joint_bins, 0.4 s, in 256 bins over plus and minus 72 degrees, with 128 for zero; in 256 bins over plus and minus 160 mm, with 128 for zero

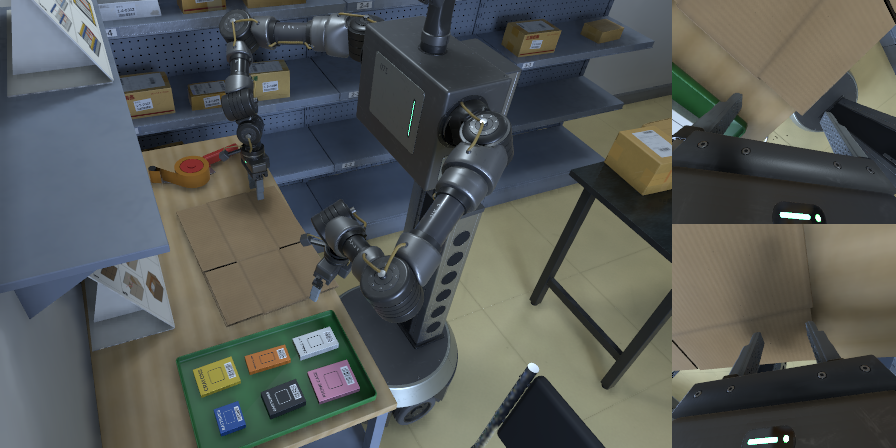R joints 81 48 -118 117 -54 -17 -27, 394 -286 47, 0 13 -99, -1 -99 -13, 60. L joints 65 31 -97 125 -73 -32 -61, 357 138 54, 6 -20 -98, -85 -52 5, 110. Torso joints 813. Base. Camera 807 938 1123, -36 -63 -68, -89 45 6

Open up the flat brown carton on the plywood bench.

128 139 131 115 137 147 106 138 132 122 119 127 128 127 129 255 128 128 128 128
